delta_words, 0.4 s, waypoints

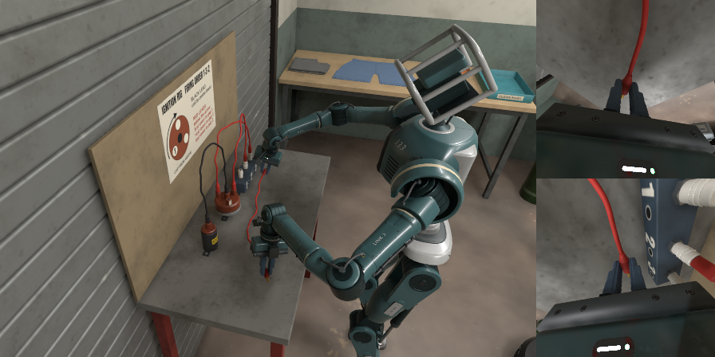R 4 952 1345, -13 96 25, -95 -19 26, 14. L 12 953 790, -9 97 -23, 95 16 28, 14. Base. Camera 1012, 1 60 80, 100 -2 0

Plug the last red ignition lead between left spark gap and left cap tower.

R up 93 near 5 tipnear 21 cw 9 tipleft 13 close 14 L left 19 up 95 away 53 tipaway 22 ccw 3 tipleft 9 close 14 B500500500
